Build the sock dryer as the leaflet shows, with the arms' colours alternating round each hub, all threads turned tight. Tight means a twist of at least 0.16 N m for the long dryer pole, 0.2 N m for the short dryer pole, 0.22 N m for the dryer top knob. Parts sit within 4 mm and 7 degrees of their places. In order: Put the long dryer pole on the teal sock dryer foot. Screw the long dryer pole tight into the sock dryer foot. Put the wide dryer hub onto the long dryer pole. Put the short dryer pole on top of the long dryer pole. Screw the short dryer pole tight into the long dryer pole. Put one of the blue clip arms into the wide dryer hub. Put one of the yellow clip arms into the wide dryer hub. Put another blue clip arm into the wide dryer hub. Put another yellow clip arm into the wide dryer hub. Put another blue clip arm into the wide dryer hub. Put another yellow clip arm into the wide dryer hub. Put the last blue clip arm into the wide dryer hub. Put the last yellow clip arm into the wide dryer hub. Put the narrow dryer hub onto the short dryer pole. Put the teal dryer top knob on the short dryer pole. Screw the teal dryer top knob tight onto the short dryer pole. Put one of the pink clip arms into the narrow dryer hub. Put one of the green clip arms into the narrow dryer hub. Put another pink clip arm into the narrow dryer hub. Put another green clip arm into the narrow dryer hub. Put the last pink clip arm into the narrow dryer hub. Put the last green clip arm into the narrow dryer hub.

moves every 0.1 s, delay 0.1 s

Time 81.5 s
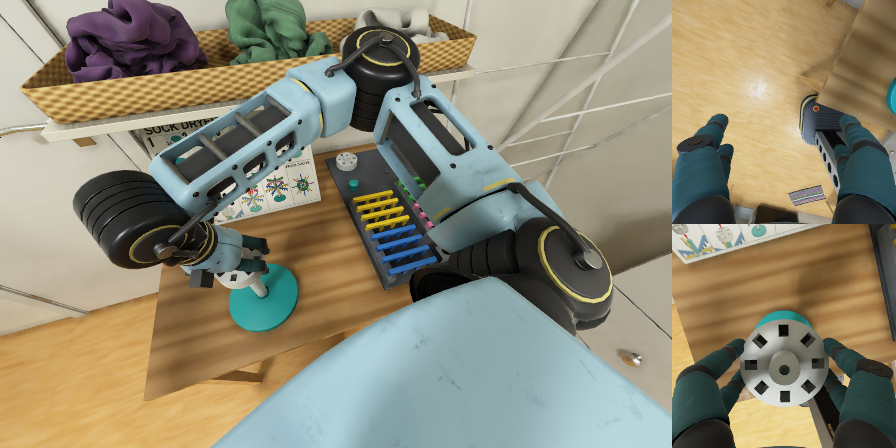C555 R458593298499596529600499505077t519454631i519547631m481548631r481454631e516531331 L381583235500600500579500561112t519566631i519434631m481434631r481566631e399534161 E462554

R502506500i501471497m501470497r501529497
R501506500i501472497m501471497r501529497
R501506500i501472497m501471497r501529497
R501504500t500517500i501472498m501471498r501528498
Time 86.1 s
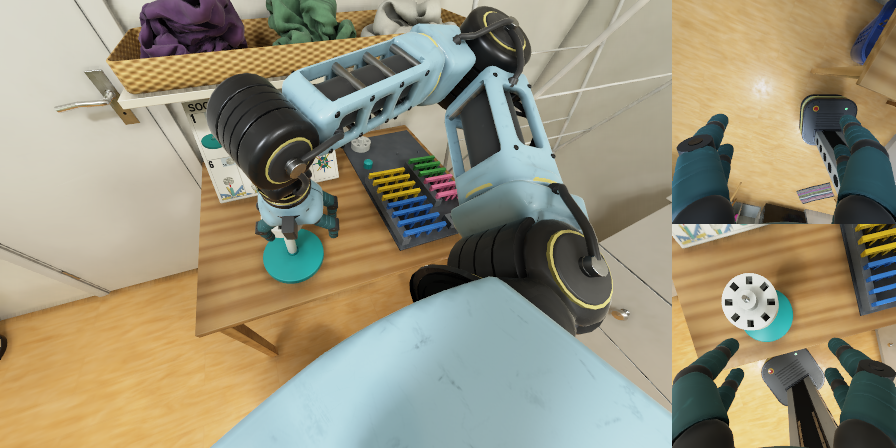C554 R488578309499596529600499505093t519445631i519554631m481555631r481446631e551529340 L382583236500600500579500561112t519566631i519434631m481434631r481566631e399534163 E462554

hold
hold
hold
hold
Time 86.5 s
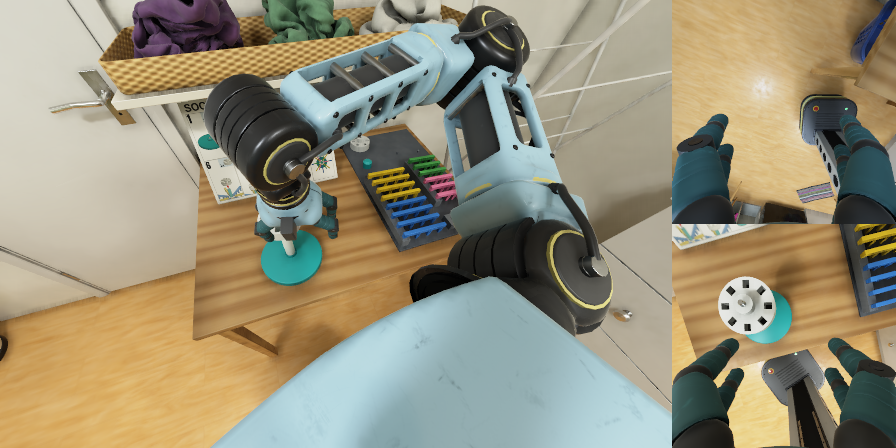C555 R487578308499596528600499505093t519445631i519554631m481555631r481446631e549528338 L381583235500600500579500561112t519566631i519434631m481434631r481566631e399534161 E462554

hold
hold
R509498507498496499500t500510500i500492500m500492500r500509500
R518496514496491497500t500512500i500489500m500489500r500511500
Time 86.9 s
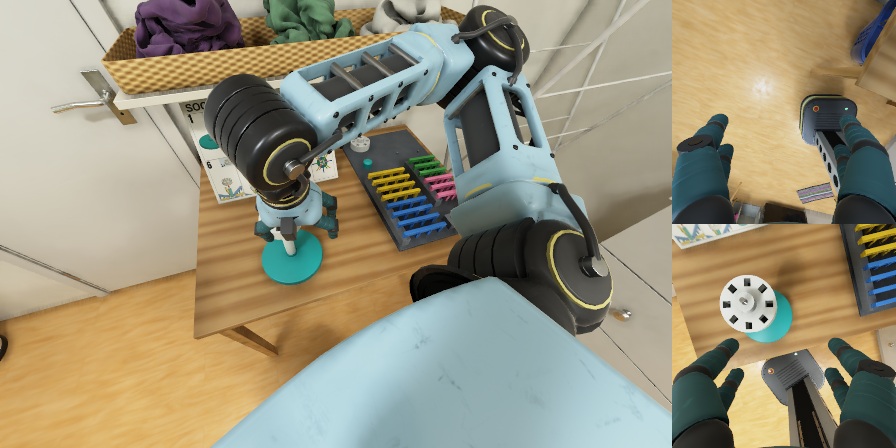C555 R487578308499596529600499505093t519445631i519554631m481555631r481446631e549528338 L381583235500600500579500561112t519566631i519434631m481434631r481566631e399534161 E462554

R532493523493485496500t500512500i500489500m500489500r500511500
R543490529491482496500t500512500i500489500m500489500r500511500
R554487531491482496500t500512500i500489500m500489500r500511500
R560485531492483496500t500512500i500489500m500489500r500511500
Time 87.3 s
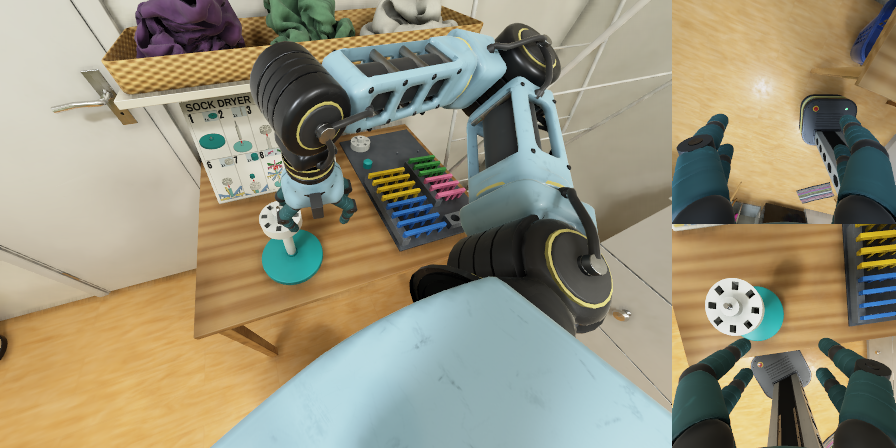C555 R497576315499598521598497520066t519460631i519543632m481543632r481458631e565533337 L381583235500600500579500561112t519566631i519434631m481434631r481566631e399534161 E462554

R564489529494484497500t500505500i500489500m500489500r500512500
R565494527495486497500t500505500i500495500m500490500r500505500
R568501526496487497500t500504500i500495500m500495500r500506500
R571506526497487497500t500503499i500495499m500496499r500505499
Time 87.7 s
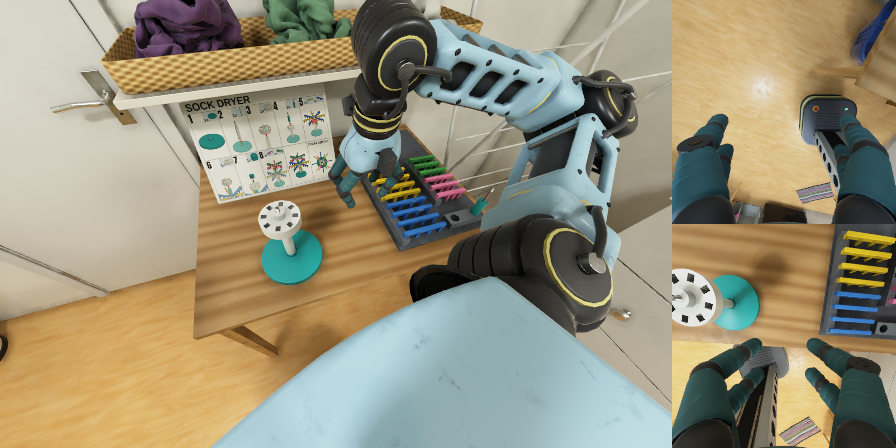C555 R518572325498599512592497540044t519470631i519531632m481531632r481470632e591543324 L381583235500600500579500561112t519566631i519434631m481434631r481566631e398534161 E462554

R573511525497487498500t500509498i500485497m500487497r500515497e544528439
R573514524498487498500t500501500i500498500m500498500r500501500e537522437
R572516523498487498500e529508437
R572517523498487498500t500496501r500495501e523490438
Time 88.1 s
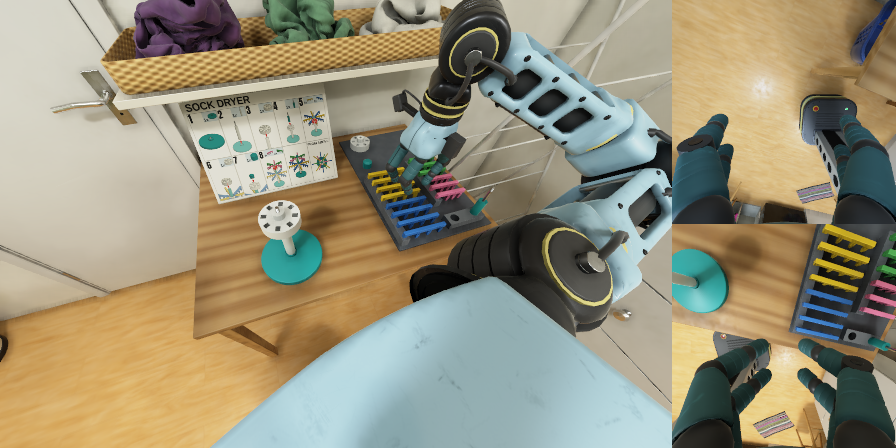C555 R543575334498600507584498554029t519477630i519522630m481522630r481479630e608552303 L381582235500600500579500561112t519566631i519434631m481434631r481566631e398534161 E462554

R573518523498488498500e516476441
R573519523499488498500i500501500e510474450
R573520523500488497500e505481464
R572522523499488498500e502492479
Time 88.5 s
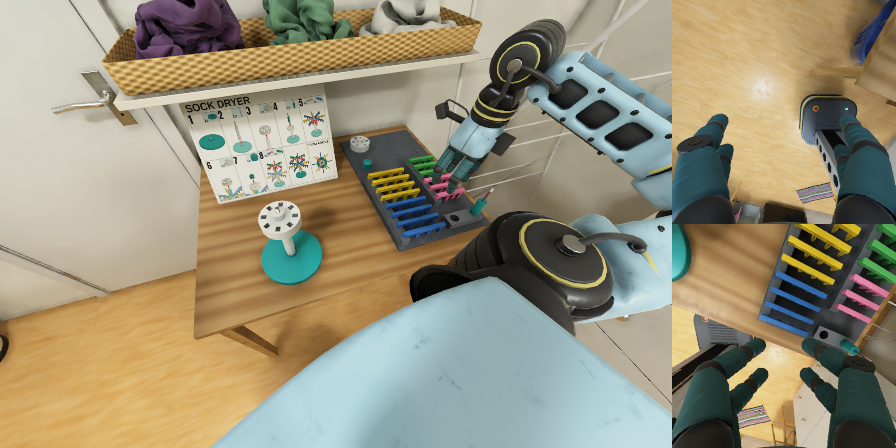C555 R568582343498600504575499567037t519474631i519526631m481526631r481474631e614548282 L381583236500600500579500561112t519566631i519434631m481434631r481566631e398534161 E462554

R571525523499488498500e501499489
R569529522499488499500
R564532520499489498500
R558534518499490498500
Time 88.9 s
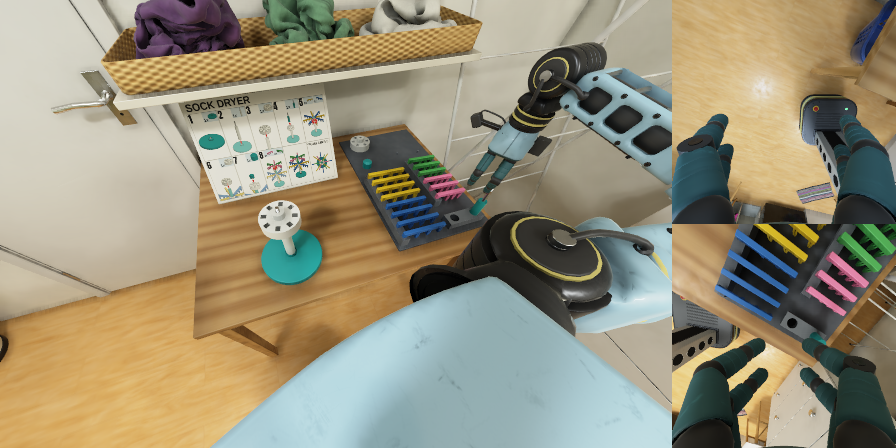C555 R593591350498600501564500577037t519473631i519527631m481526631r481474631e614546277 L381583236500600500579500561112t519566631i519434631m481434631r481566631e398534161 E462554

R547536515499492498500
R536538512500494499500e499506511
R523540507500496499500e499508508 Le500500500
R512540504e500510505
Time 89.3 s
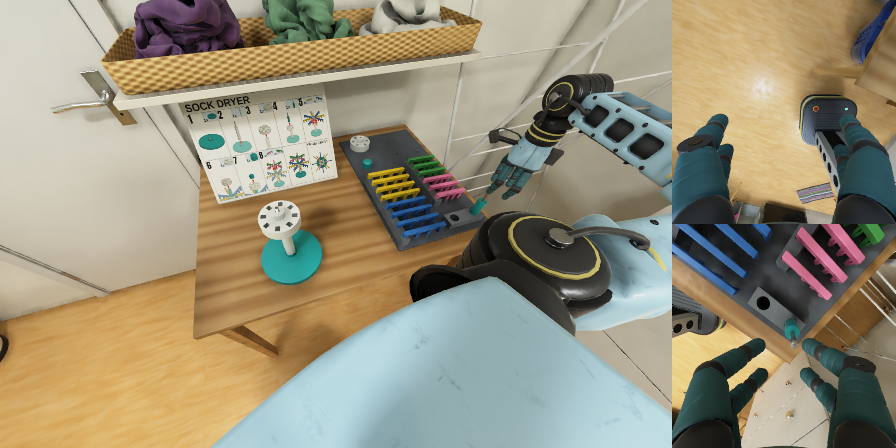C555 R612605356499600499555501584037t519473631i519527631m481526631r481474631e614547280 L381582235500600500579500561112t519566631i519434631m481434631r481566631e398534161 E462554

R504536502e500507504
R501532501501500499500
R500526500
R500522499
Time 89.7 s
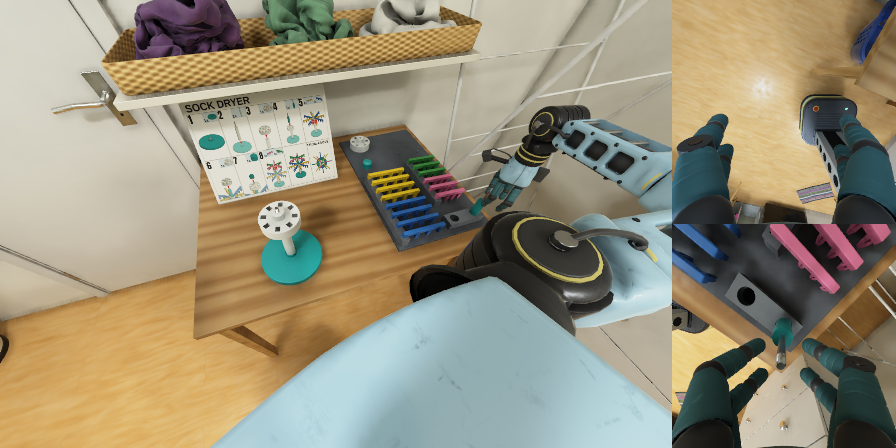C555 R614618357499600499553501585037t519473631i519527631m481526631r481474631e614549282 L381583235500600500579500561112t519566631i519434631m481434631r481566631e398534161 E462554

R500514499
hold
hold
hold
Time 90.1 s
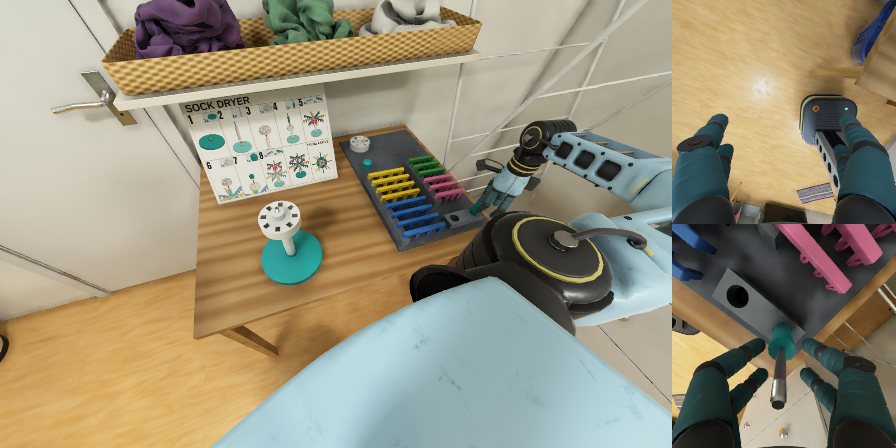C555 R614623357500600500554500584037t519473631i519527631m481526631r481474631e614550283 L381583235500600500579500561112t519566631i519434631m481434631r481566631e398534161 E462554

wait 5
R498499499
hold
hold
hold
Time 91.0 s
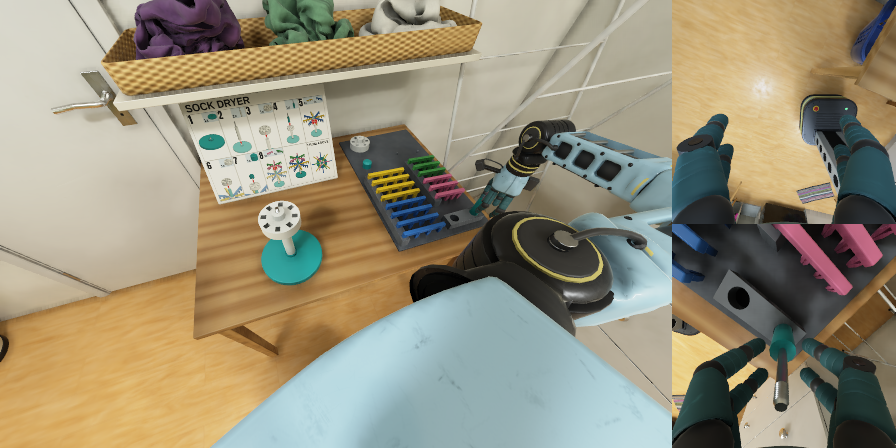C555 R614623357500600500554500584037t519473631i519527631m481526631r481474631e614550283 L381583235500600500579500561112t519566631i519434631m481434631r481566631e398534161 E462554

R499498499t500506500i500493500m500493500r500506500
R498497498t500512500i500488500m500488500r500512500
Rt500504500i500495499m500495499r500505499
R499499498t500513496i500480493m500480493r500520493
Rt500522489i500466481m500467481r500533482
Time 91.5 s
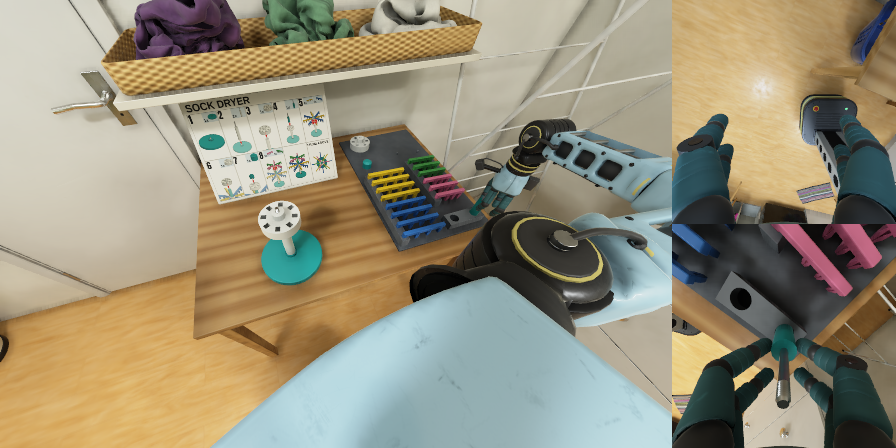C555 R613622357500600500554500584023t519481631i519520632m481518631r481482631e614549282 L381583235500600500579500561112t519566631i519434631m481434631r481566631e398534161 E462554

R500500499t500528485i500459474m500462475r500538475
Rt500526486i500462475m500475482r500525482
Rt499525488i500462477m500475484r500524484
R500498499m500476484
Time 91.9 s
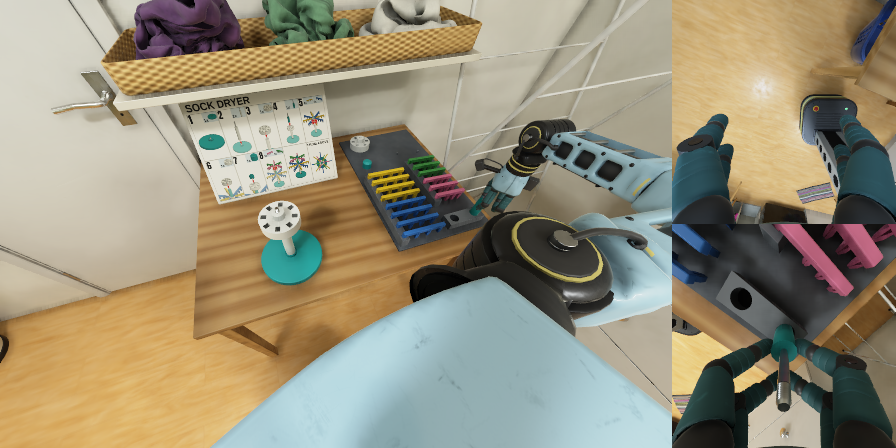C555 R613623356500600500554500584018t519483630i519517630m481505626r481495626e614549282 L381583235500600500579500561112t519566631i519434631m481434631r481566631e398534161 E462554

R500496499t500524489i500463478m500477485r500523485
R500490499t500523489i500464479m500478485r500522486
R500484499m500478486
R499477499t500522490i500465480m500479487r500521487
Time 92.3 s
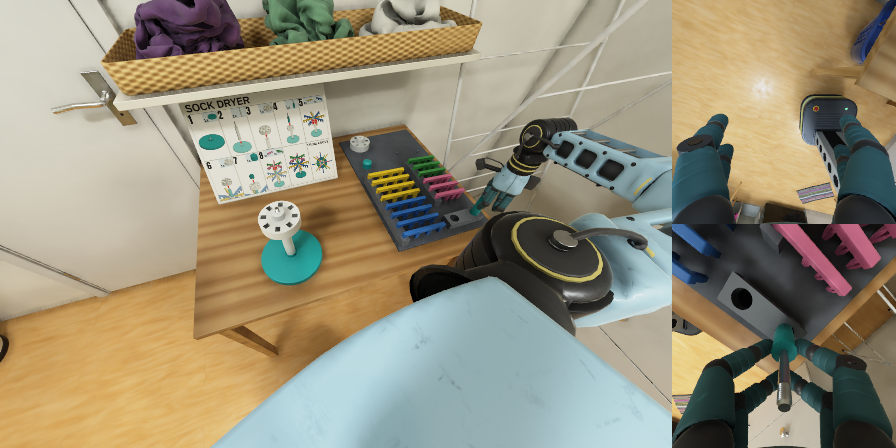C555 R613621356500600500554500584018t519483630i519517630m481505626r481495626e614549282 L381583235500600500579500561112t519566631i519434631m481434631r481566631e398534161 E462554

R497473499500499500500
R489472497500495500500i500466481e501499494
R480474495500491500500
R468473493500486500500m500480487r500520487
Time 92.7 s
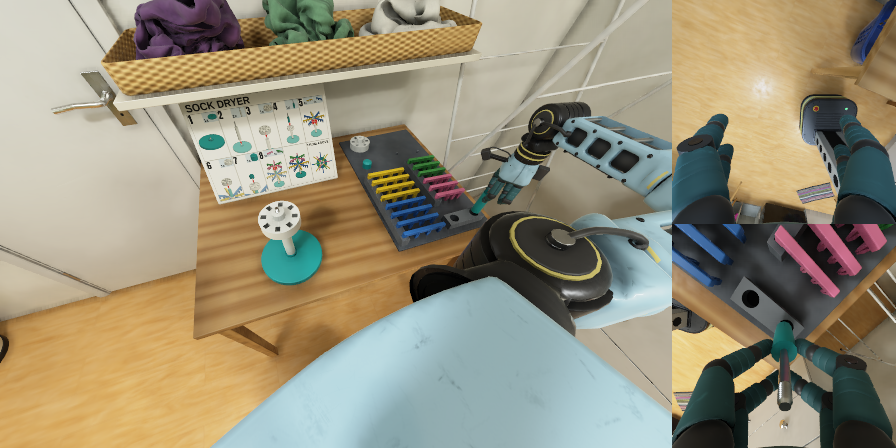C555 R611612356500600500551500586018t518483630i519517630m481505627r481495626e614548280 L381583235500600500579500561112t519566631i519434631m481434631r481566631e398534161 E462554

R459472492500483500500
R452470491500480500500
R449471490500479500500e499498504
R448472489499479501500e499502508
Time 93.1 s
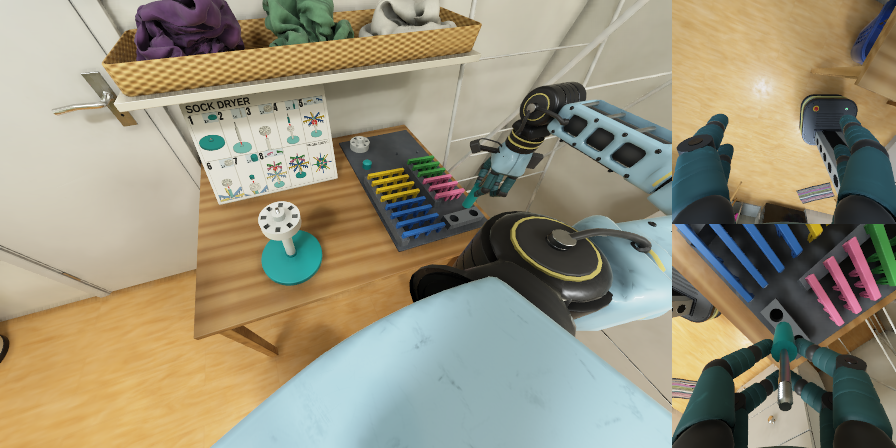C555 R597602354501600501531499595018t518483630i519517630m481505627r481495626e614546279 L381583235500600500579500561112t519566631i519434631m481434631r481566631e398534161 E462554

R447473489499478501500
R446474489499478501500
R445476489500478501500
R444478489499478501500
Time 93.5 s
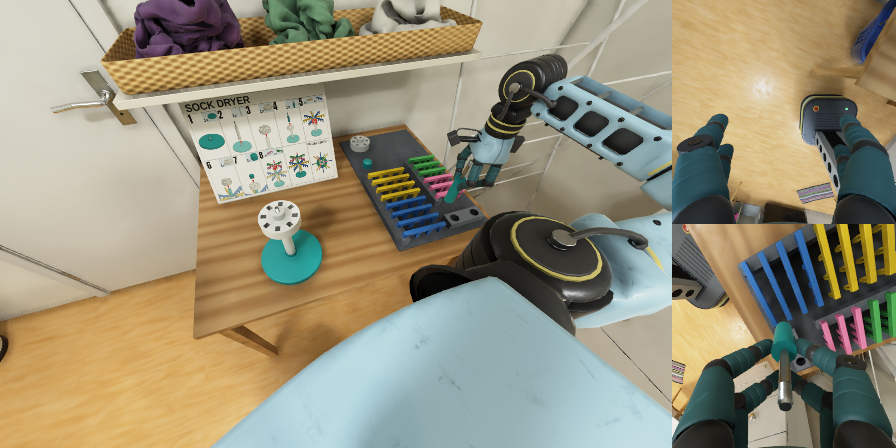C555 R580593351501600500508499600018t518483630i519517630m481505627r481495626e614546282 L381583235500600500579500561112t519566631i519434631m481434631r481566631e398534161 E462554

R444479489499478501500
R444480488499479501500t500521491r500520488e490504536
R443481488500479501500
R443481488500478501500
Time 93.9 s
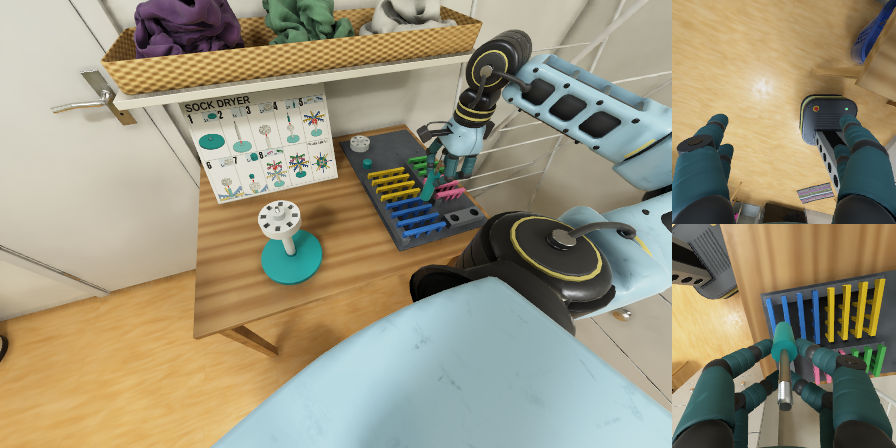C555 R561585347501600500482500598018t518483630i519517630m481505627r481495626e612546293 L381583235500600500579500561112t519566631i519434631m481434631r481566631e398534161 E462554

R442482488500478501500
R442482488499478501500i499467482m500481488
R442483488499479501500
R442483489499478501500
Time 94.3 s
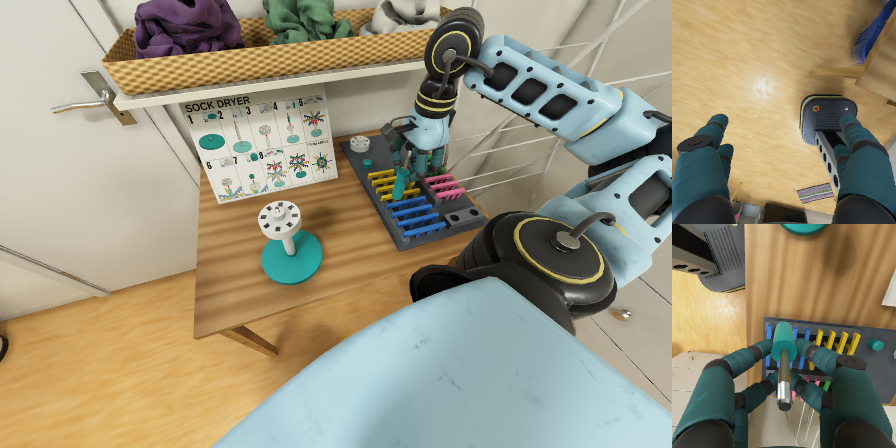C555 R538578343501600500454500589018t518483630i519517630m481505627r481495627e601547313 L381583235500600500579500561112t519566631i519434631m481434631r481566631e398534161 E462554

R442483488500478501500
R442483488500478501500
R443483488500479501500
R444483488500479501500e444493533
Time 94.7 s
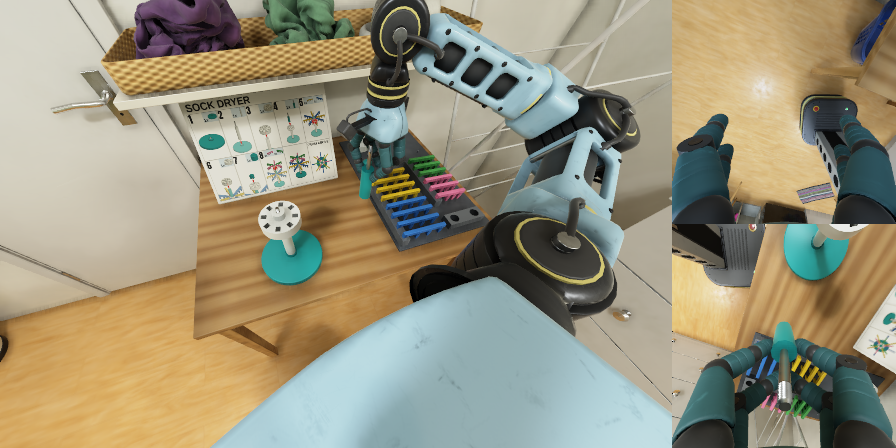C555 R520573340500600500434500575018t518483630i519517630m481505627r481495627e589546326 L381583235500600500579500561112t519566631i519434631m481434631r481566631e398534161 E462554

R444483488500478501500t500520491i499467482r500519488e444485526
R444483488500478501500i499467482e446477519
R444484488500478501500i499467482e449470512
R445485488500479501500t500521491i499467482e451467506
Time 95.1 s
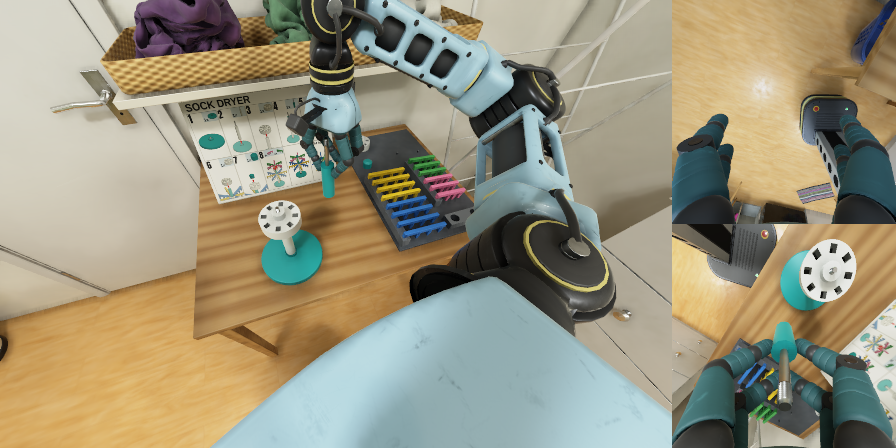C555 R499567336500600500416500555018t518483630i519517630m481505627r481495627e569542337 L381583235500600500579500561112t519566631i519434631m481434631r481566631e398534161 E462554

R448486489500480501500i499467482e453471502
R455490491500483501500i498467482e458479500
R464495493500486501500i498467482e465490500
R477504495501490501500i498467482
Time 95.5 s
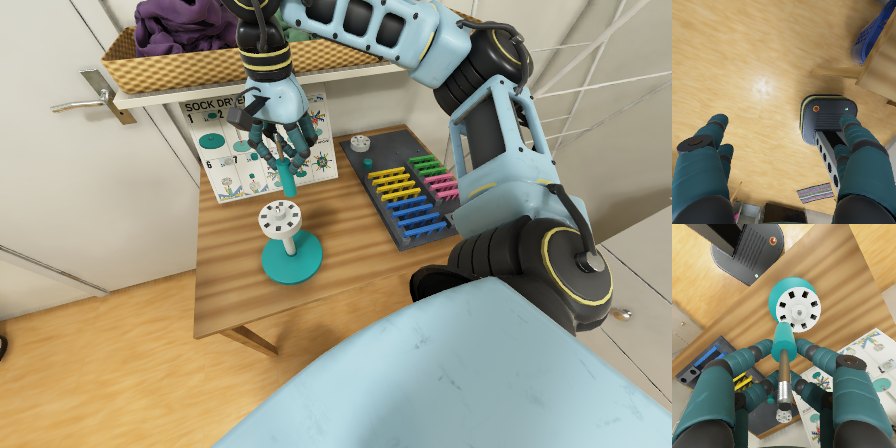C555 R480562332501600500405501533018t518483630i519517630m481505627r481495627e552531339 L381583235500600500579500561112t519566631i519434631m481434631r481566631e399534161 E462554

R488512498i498467482
R496518499500498501500i498467482
R500518500i498467482
R502513500i498467482
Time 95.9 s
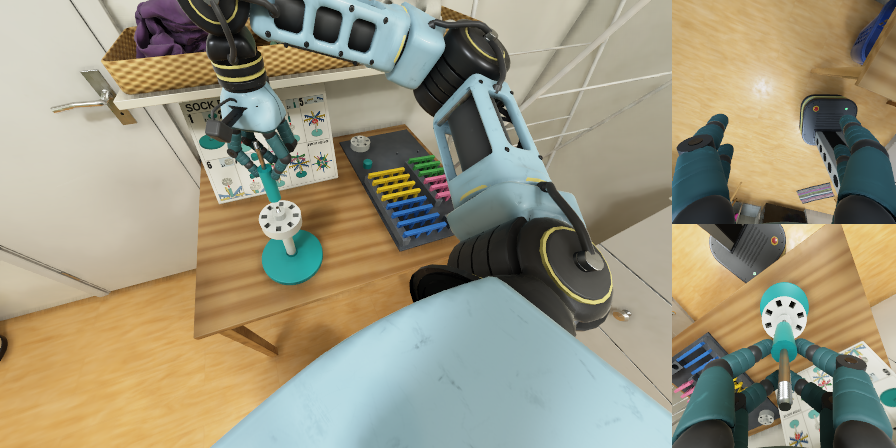C555 R473565331501600500403501524018t518483630i519517630m481505627r481495627e546532339 L381583235500600500579500561112t519566631i519434631m481434631r481566631e399534161 E462554

Ri498467482
Ri498467482
Ri498467482
Ri498467482
Ri498467482
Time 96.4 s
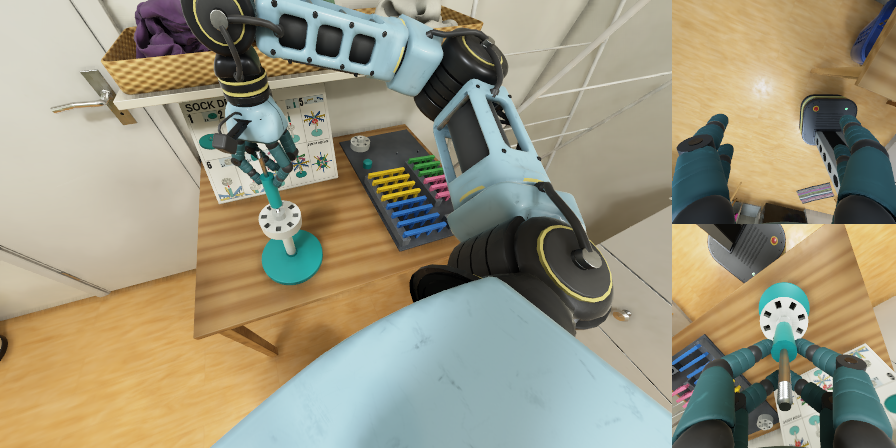C555 R474568331500600500403500524018t518483630i519517630m481505627r481495627e547534339 L381583235500600500579500561112t519566631i519434631m481434631r481566631e399534161 E462554

Ri498467482
Ri498467482
Ri498467482
Ri498467481
Ri498467481
Ri498467482
Ri498467481
Ri498467481
Ri497467481
R502500500i497467481
Ri497467481
Rt501520491i497467481
Ri497467481
Ri497467481
Ri497466481r500520488
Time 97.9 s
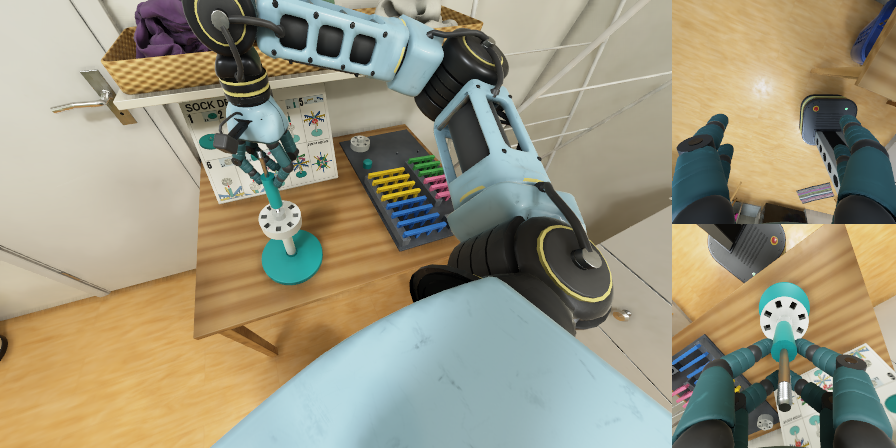C555 R474569331500600500403500524018t519483630i519517630m481505627r481495627e547534339 L381583235500600500579500561112t519566631i519434631m481434631r481566631e399534161 E462554

R501500499500500501500i497466481
R501502498t499521491i497466481
R502503498i497466481
R502505499500500501500i497467481
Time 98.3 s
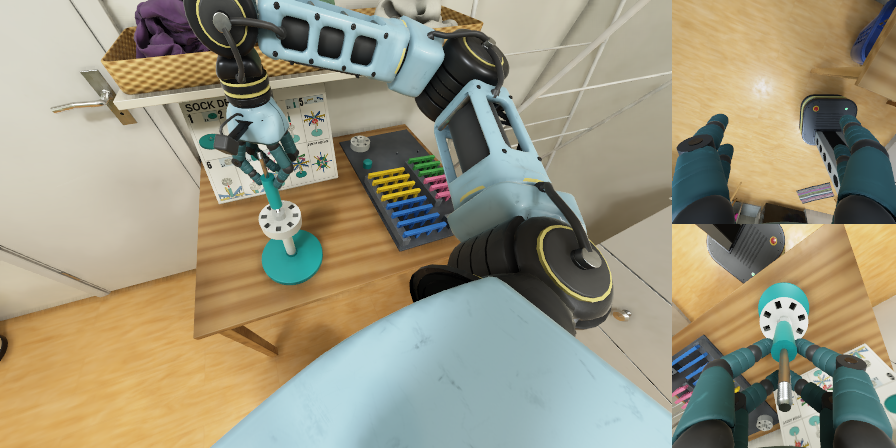C555 R474569331500600500403500524018t519483630i519517630m481505627r481495627e547534339 L381583235500600500579500561112t519566631i519434631m481434631r481566631e399534161 E462554

R501505500i497467481
R501505500t500520491i497467481r500519488
R501505500i497467481
R501505500i497467481
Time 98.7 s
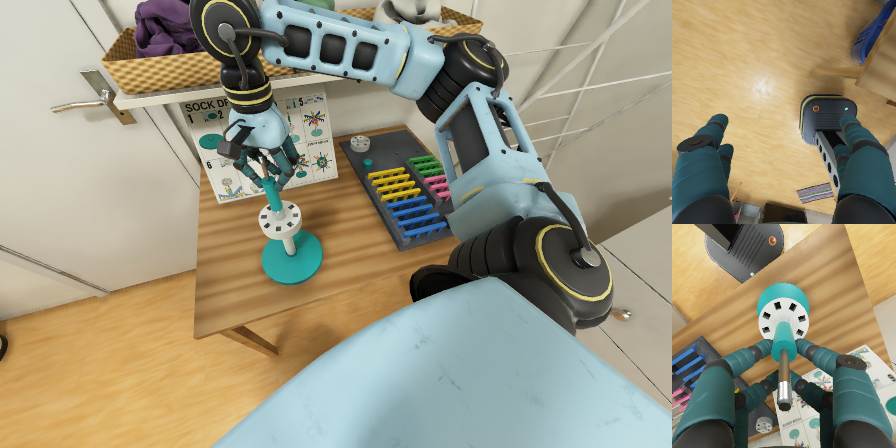C555 R474571331499600500403499524018t518483630i519517630m481505627r481495627e548535340 L381583235500600500579500561112t519566631i519434631m481434631r481566631e399534161 E462554

R501505500i497467481
R502504499i497466481
Ri497466481r500520488
Ri497466481
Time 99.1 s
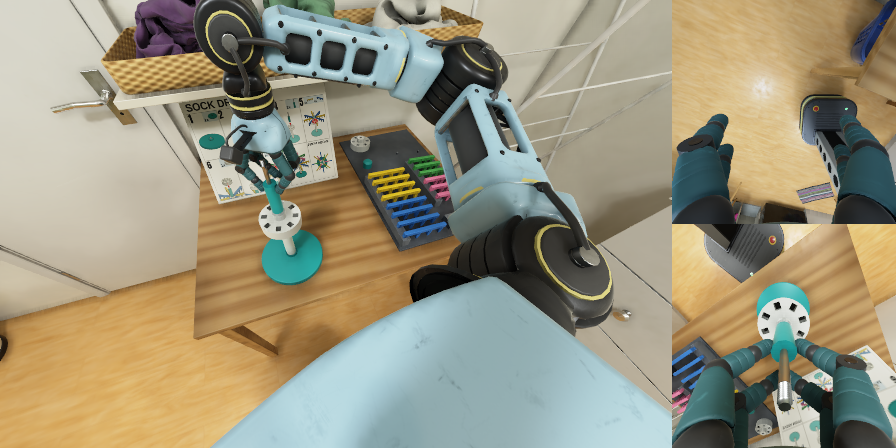C555 R474573331499600500403499524018t518483630i519517630m481505627r481495627e548536340 L381583235500600500579500561112t519566631i519434631m481434631r481566631e399534161 E462554

R501500500i497466481
Ri497466481
Ri497467481
R502500499500503500500i497467481
R503500499500508500500i497467481
R504500499500518500500i497467481
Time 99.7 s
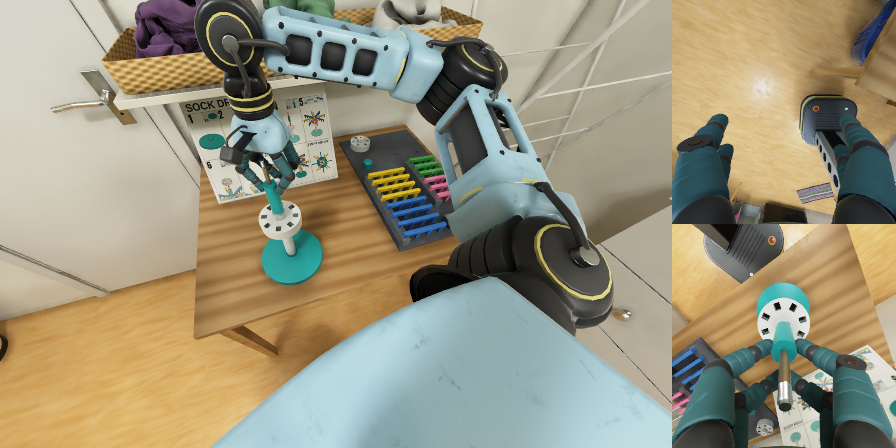C555 R474573331499600500403499526018t518483630i519517630m481505627r481495627e548536340 L381583235500600500579500561112t519566631i519434631m481434631r481566631e399534161 E462554

R505500498500529500500i497466481
R507500496500543500500i497466481e507496499
R508500494500556500500i497467481e507493498
R507500492500565500500i497467481e506492498
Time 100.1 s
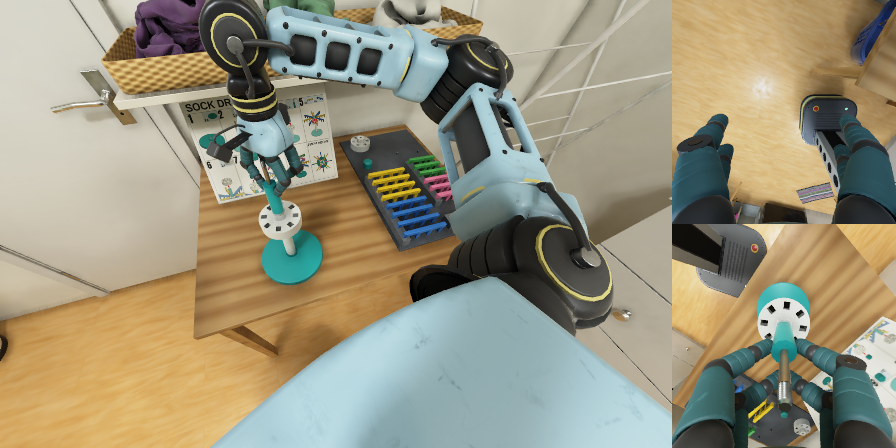C555 R475573330499600500421499561018t518483630i519517630m481505627r481495627e550535340 L381583235500600500579500561112t519566631i519434631m481434631r481566631e399534161 E462554

R506500491500569500500i497467481e504492498
R504500490500570500500i497466481e502492498
R502500489500571500500i497466481
R500500489500571500500i496467481
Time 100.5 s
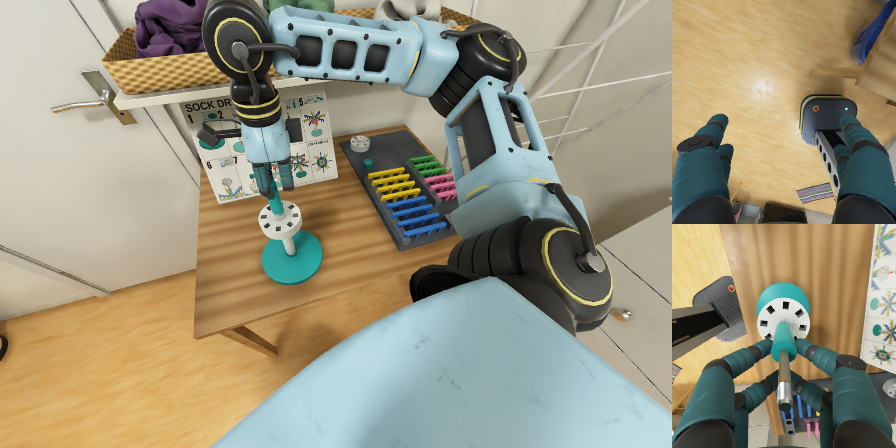C555 R477573326499600501504499600018t518483630i519517630m481505627r481495627e551532339 L381583235500600500579500561112t519566631i519434631m481434631r481566631e398534161 E462554

R497500490500571500500i496467481
R495500491500571500500i496466481e493489497
R493500493500571500500i496466481e492489497
R492500494500571500500i496466481e492487496
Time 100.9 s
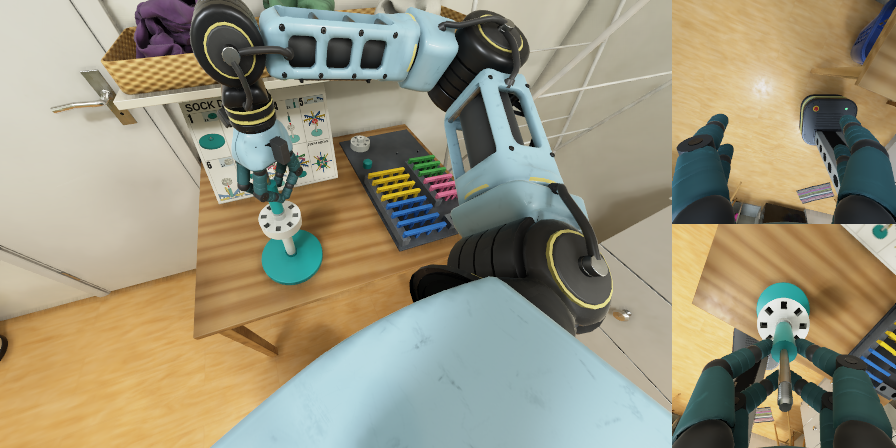C555 R475573323500600501572499569018t518483630i519517630m481505627r481495627e550529338 L381583235500600500579500561112t519566631i519434631m481434631r481566631e398534161 E462554

R491500497500571500500i496466481
R491500499500571500500t501520492i496466481
R491500501500571501500i496466481
R491500503501570501500i496467481r500519488
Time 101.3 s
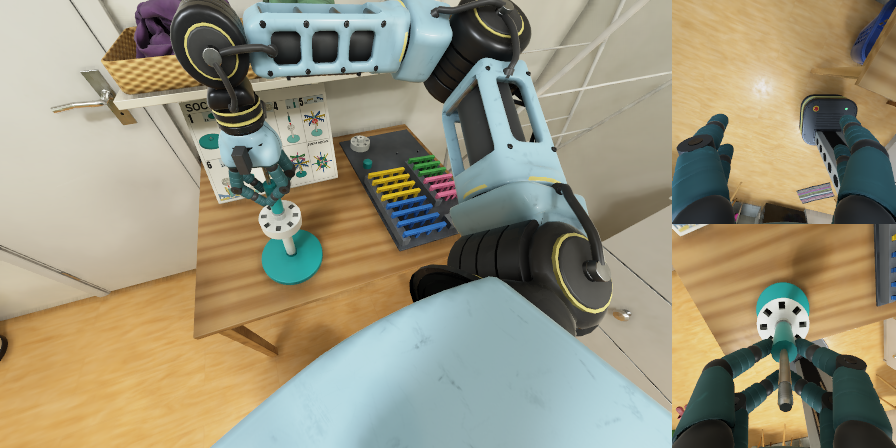C555 R472573322501600500599499489018t519483630i519517630m481505627r481495627e547525337 L381583235500600500579500561112t519566631i519434631m481434631r481566631e399534161 E462554

R493500506500570500500i496467481e494489495
R494500508500571500500i496467482
R496500509500571500500i496467482m500482489r500519489
R498500510500571500500t500519492i496467482
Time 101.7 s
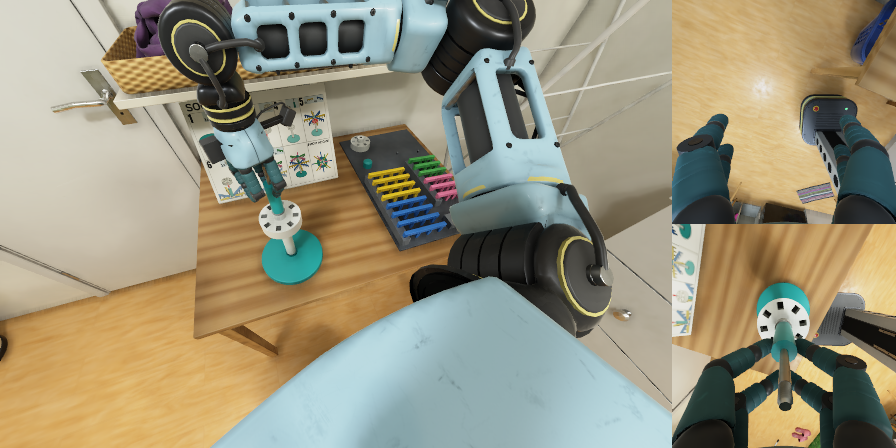C555 R469573325501600500546499411018t519483630i519517630m481505627r481495627e544521335 L381583235500600500579500561112t519566631i519434631m481434631r481566631e399534161 E462554

R500500511500570500500i496468482r500518489
R503500511500570500500i496468482e503490496
R505500510500571500500i496468482e505489495
R507500509500571501500i496468482
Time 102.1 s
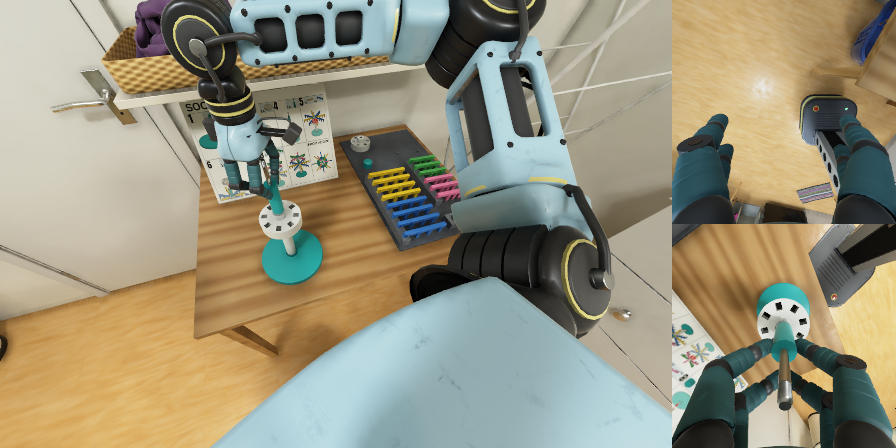C555 R469573328500600499462499407018t519483630i519517630m481505627r481494627e545518334 L381583235500600500579500561112t519566631i519434631m481434631r481566631e399534161 E462554

R509500508500571500500i496468482
R508500505500557500500i496468482
R506500503500534500500i496468482
Ri496468482
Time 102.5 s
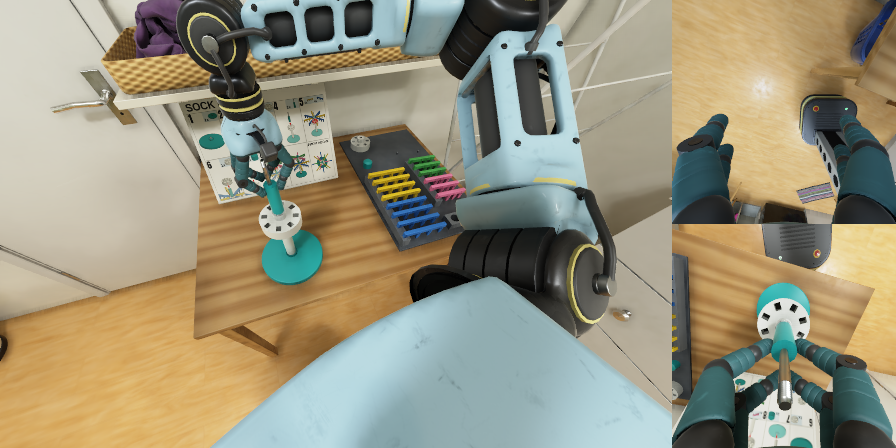C555 R471573331499600499411499455018t519483630i519517630m481505627r481494627e548515332 L381583235500600500579500561112t519566631i519434631m481434631r481566631e399534161 E462554

Ri496468482
Ri496468482
Ri496468482
R501500499500499500500t500510497i498483493m500491495r500509495
R501500499500496500500t499500500i500499500m500499500r500499500
R500500499500489500500t500498500i500502500m500502500r500498500
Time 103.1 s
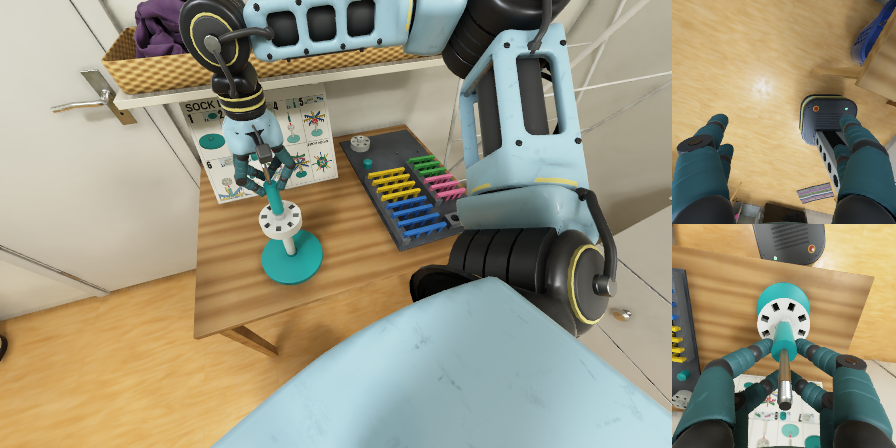C555 R471573331499600499410499457018t519483630i519517630m481505627r481494627e548515332 L381583235500600500579500561112t519566631i519434631m481434631r481566631e399534161 E462554

R499500498500479500500t500496500i500504500m500504500r500496500
R497500496500465500500t500496500i500504500m500504500r500496500
R496500494500450500500t500497500r500497500
R496500493500439500500t500499500i500501500m500509502r500492502e493506503
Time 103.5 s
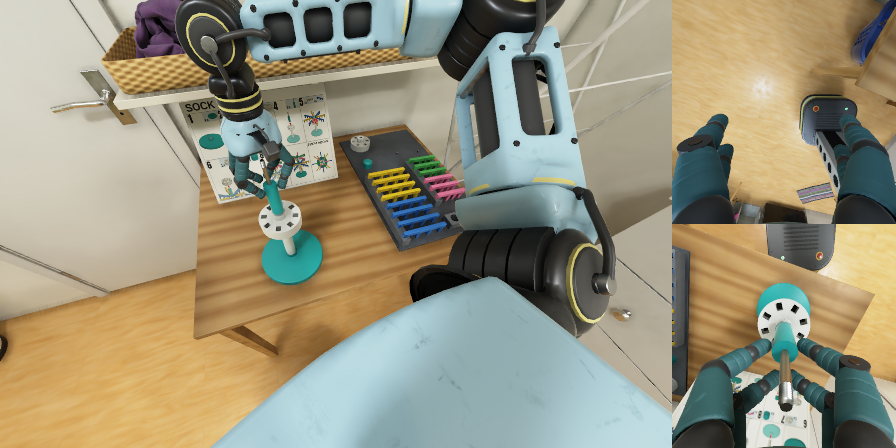C555 R470573330500600499422499437027t519479630i519522631m481509627r481490627e547516333 L381583235500600500579500561112t519566631i519434631m481434631r481566631e399534161 E462554

R497499491500434501500m500511503r500490503
R499499490500433501500t500499501m500511503r500490503
R501499490500433500500i500501500r500493502
R503499491500433500500m500505501
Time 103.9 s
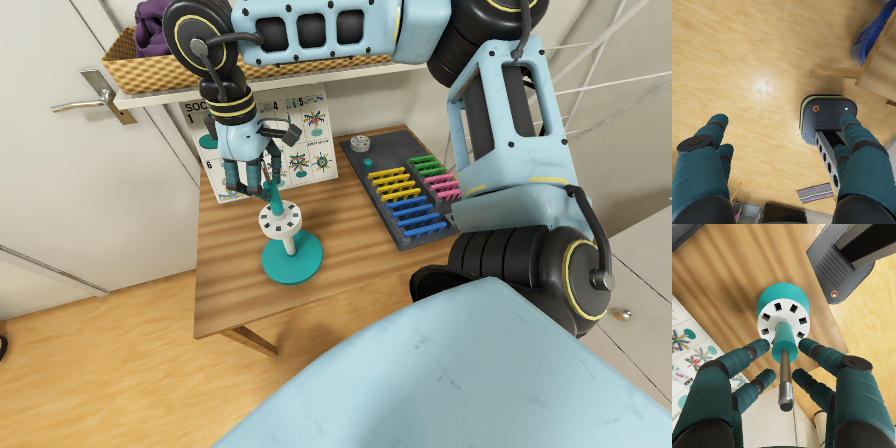C555 R468573327500600499488499401029t519477631i519523631m481518630r481481630e545519334 L381583235500600500579500561112t519566631i519434631m481434631r481566631e399534161 E462554

R505500491500433500500r500497501e500507503
R506500492500433500500
R508499493500433500500
R510499494500433500500
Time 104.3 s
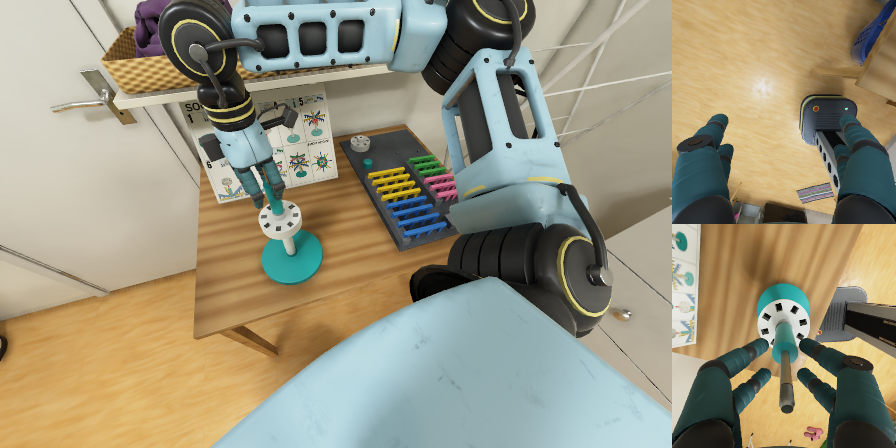C555 R470573324501600500573499432031t519477631i519524631m481523631r481477631e545522336 L381582235500600500579500561112t519566631i519434631m481434631r481566631e399534161 E462554

R511499496500433500500
R511500498500433500500e508509504
R511500501500433500500e509508503
R511500502500433500500e509508503
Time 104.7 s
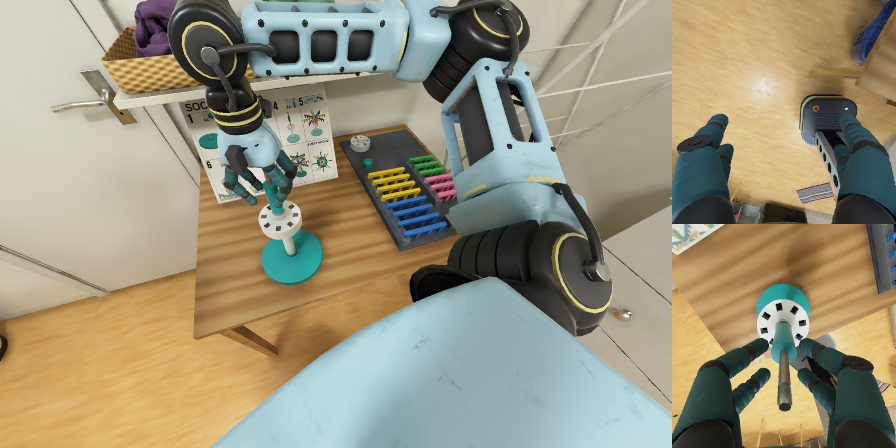C555 R472573323501600501600499497031t519477631i519524631m481523631r481477631e547525337 L381583235500600500579500561112t519566631i519434631m481434631r481566631e399534161 E462554

R510500504500433500500e508510503
R509500506500433500500e507510503
R508500507500433500500e507511503
R506499509500433500500e505511503
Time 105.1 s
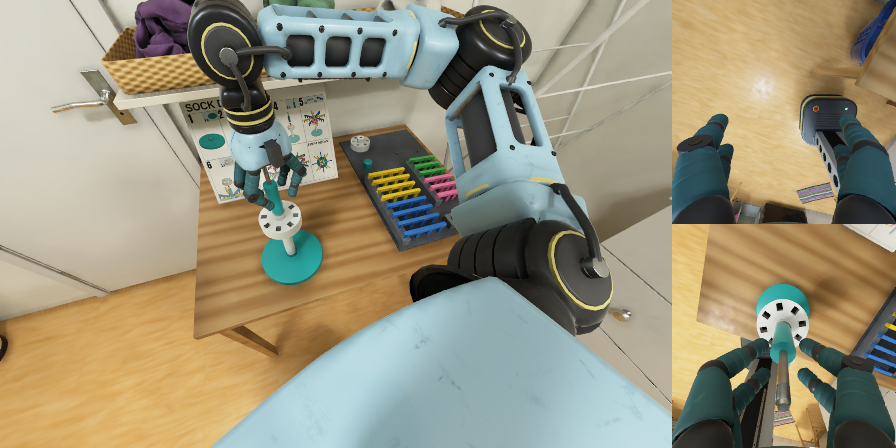C555 R476573324500600501562499578031t519477631i519524631m481523631r481477631e551530338 L381583235500600500579500561112t519566631i519434631m481434631r481566631e399534161 E462554

R504499509500433500500e503508502
R502500510500433500500
R500500509500433500500
R498500509500433500500
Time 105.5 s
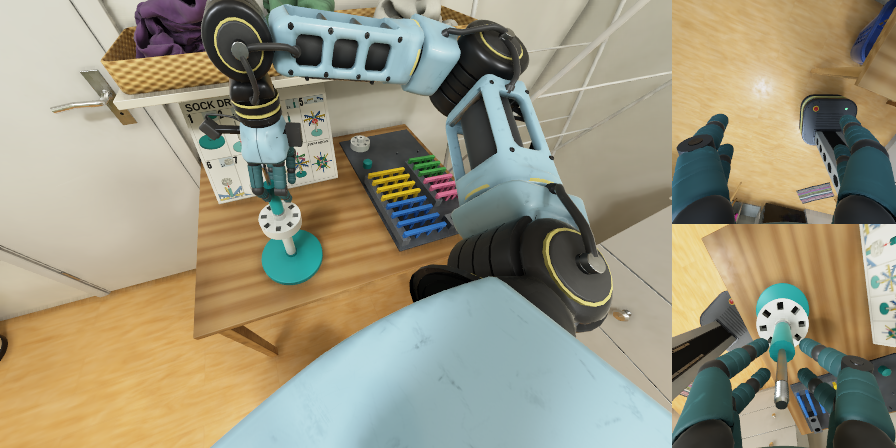C555 R477573328499600501484499599031t519477631i519524631m481523631r481477631e552533339 L381583235500600500579500561112t519566631i519434631m481434631r481566631e399534161 E462554

R496500508500433500500
R494500507501433500500e491504501
R493500505501432500500e491503501
R494499503501445500500
